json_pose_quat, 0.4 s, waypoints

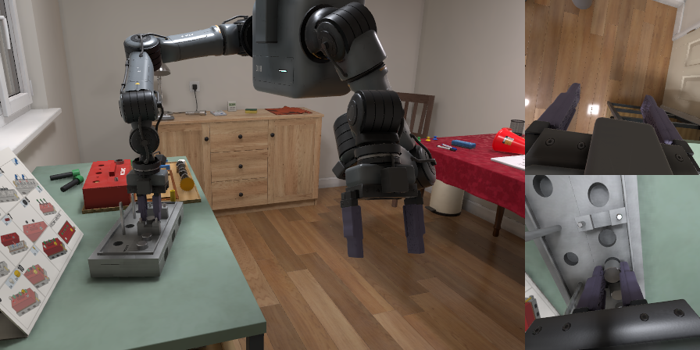R 443 -4 87, 0 0 -100, -90 44 0, 25. L 221 595 227, 16 41 -90, 98 -19 9, 94. Base. Camera 634 980 511, -45 -84 -31, -88 47 1
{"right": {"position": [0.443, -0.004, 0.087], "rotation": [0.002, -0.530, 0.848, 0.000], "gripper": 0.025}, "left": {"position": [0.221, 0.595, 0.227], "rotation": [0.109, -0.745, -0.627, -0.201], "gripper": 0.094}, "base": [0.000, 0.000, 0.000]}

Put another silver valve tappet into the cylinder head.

{"right": {"position": [0.444, -0.004, 0.070], "rotation": [-0.002, -0.530, 0.848, -0.001], "gripper": 0.019}}
